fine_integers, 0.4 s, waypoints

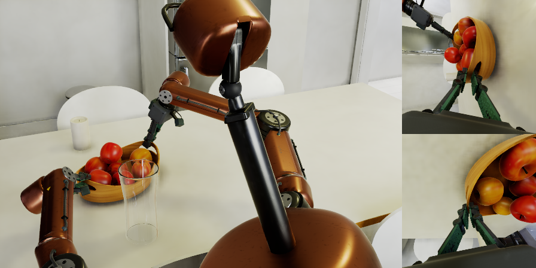R 779 -654 827, 45 -2 -89, 12 99 4, 5. L 841 -339 825, 15 -92 -36, 11 38 -92, 14. Camera 5 773 1618, 34 -84 -43, -93 -37 0
77856,-65422,82750,1795,26724,153,451,84080,-33926,82452,77,24523,-16559,1383

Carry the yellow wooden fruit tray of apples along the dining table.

77645,-65315,82047,1742,26699,242,42,83951,-34106,81823,-34,24404,-16661,27
